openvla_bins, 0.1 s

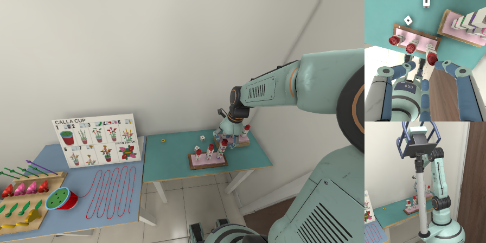R 212 92 595, 0 70 72, 99 8 -9, 46, tips 0 -31 147, 27 15 147, -26 15 147. Base. Camera 1523, 0 -69 -72

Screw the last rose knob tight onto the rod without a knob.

124 133 124 128 102 100 98 128 128 128 128 128 128 128 128 128 128 128 128
